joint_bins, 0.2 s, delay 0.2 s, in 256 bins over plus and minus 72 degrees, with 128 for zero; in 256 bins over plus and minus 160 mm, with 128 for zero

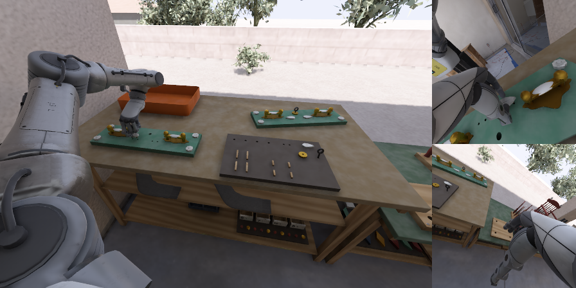R joints 16 136 -14 127 110 -36 35, 502 -451 254, 0 0 -100, 100 0 0, 104, tips 9 -10 133, 25 112 135, 7 113 135, -11 113 131. L joints 84 79 -105 64 123 -111 -164, 483 655 47, -7 2 -100, 94 35 -6, 8, tips 17 -34 122, 18 -67 124, 7 -49 68, -11 -47 60. Torso joints 571. Base. Head 29 39. Camera 129 43 481, 68 38 -63, 49 -87 0

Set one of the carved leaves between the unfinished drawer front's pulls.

128 128 128 128 128 128 128 255 128 128 128 128 128 128 128 128 128 128 128 128 128 128 128 129 128 128 129 0 128 128 128 128 128 128 128 128 128 128 128 128 128 128 128 128 128 128
